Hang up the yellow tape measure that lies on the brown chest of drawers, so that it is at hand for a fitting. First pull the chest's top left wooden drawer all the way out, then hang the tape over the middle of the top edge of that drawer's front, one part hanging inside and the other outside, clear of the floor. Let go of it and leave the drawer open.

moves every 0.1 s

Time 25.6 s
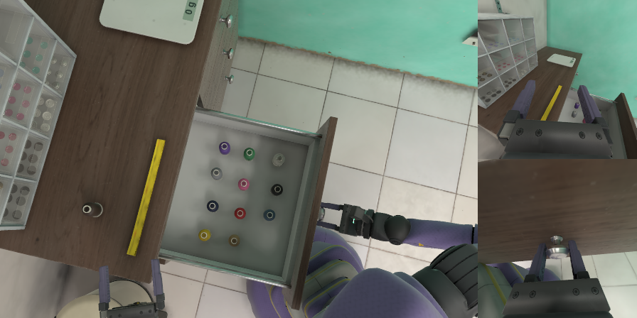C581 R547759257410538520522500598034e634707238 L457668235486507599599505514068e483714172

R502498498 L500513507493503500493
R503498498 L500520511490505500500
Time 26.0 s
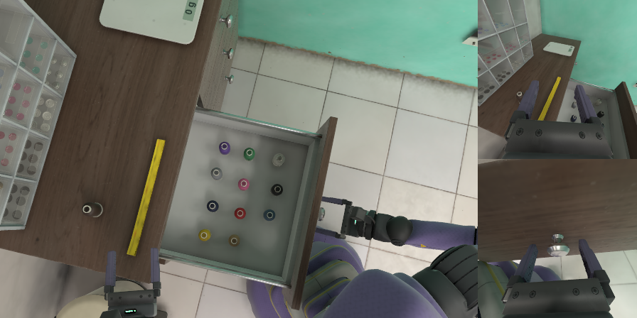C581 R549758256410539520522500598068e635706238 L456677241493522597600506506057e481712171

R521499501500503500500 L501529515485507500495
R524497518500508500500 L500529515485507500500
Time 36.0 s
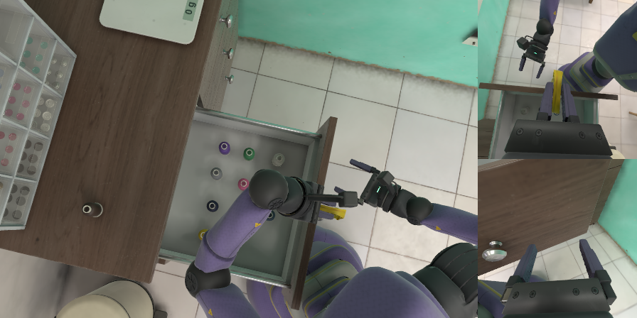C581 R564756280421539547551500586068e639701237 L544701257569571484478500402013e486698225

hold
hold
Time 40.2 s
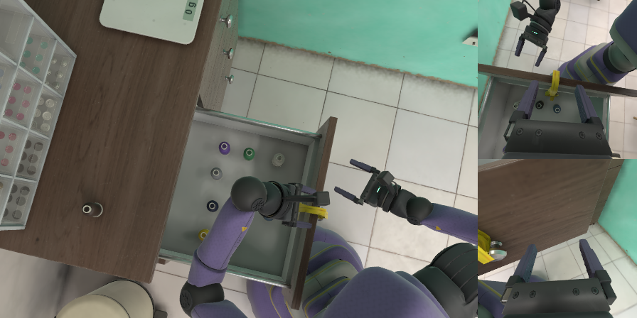C581 R564756280421539547551500586068e639701237 L536717258570571491487500401058e483704215

L476473501500485500507
L477476501500485500500
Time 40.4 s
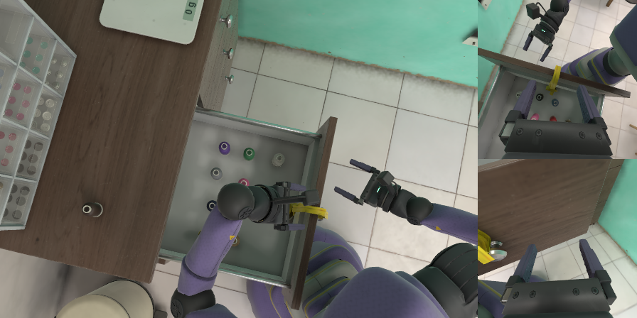C581 R564756280421539547551500586068e639701237 L530711259571571499499500400065e479702213

L480479501500487500503e490494492
L485484500500490500500
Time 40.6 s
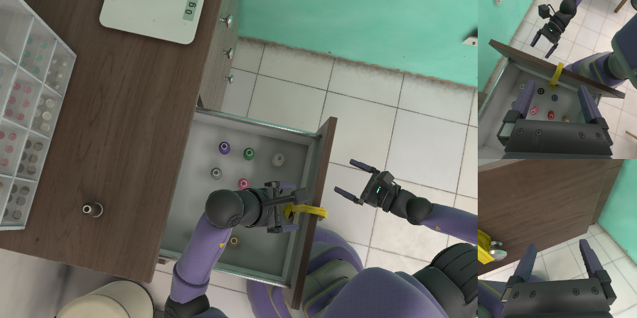C581 R564756280421539547551500586068e639701237 L526707259570571506508500400068e476700211

L490490500500494500500
L495495499500497500500
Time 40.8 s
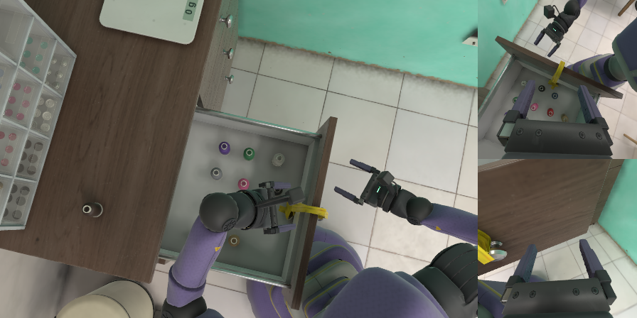C581 R564756280421539547551500586068e639701237 L524705259570571508512500401068e475700210

hold
hold
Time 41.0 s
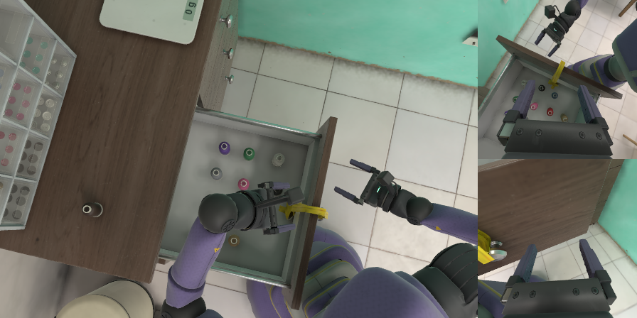C581 R564756280421539547551500586068e639701237 L524705259570571509513500401068e475699209

L500500499
hold
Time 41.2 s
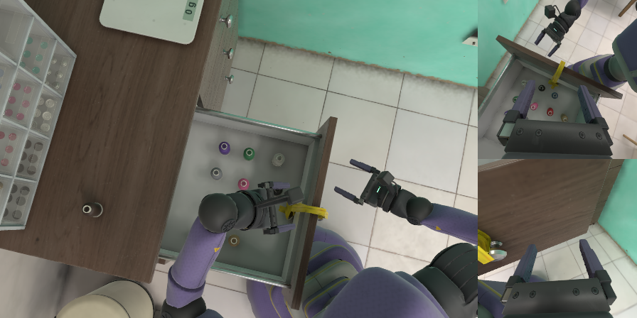C581 R564756280421539547551500586068e639701237 L524705259570571509513500401068e475699209

hold
hold
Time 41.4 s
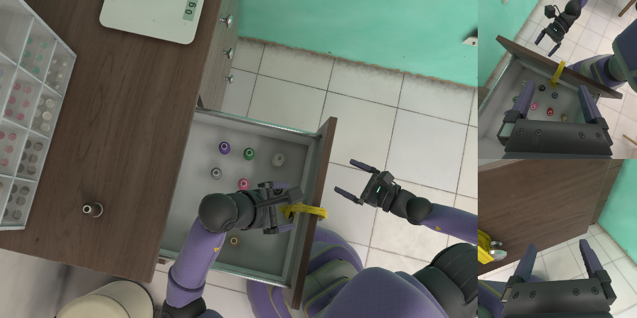C581 R564756280421539547551500586068e639701237 L524705259570571509513500401068e475699209

hold
hold
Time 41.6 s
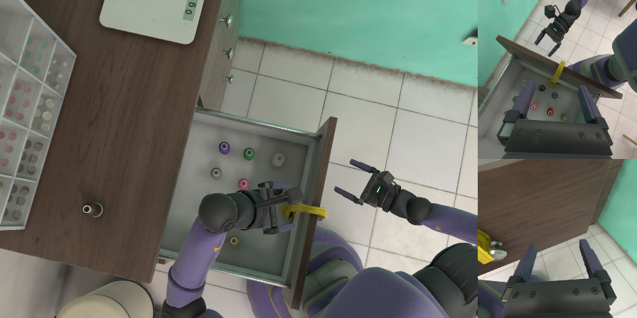C581 R564756280421539547551500586068e639701237 L524705259570571509513500401068e475699209

done
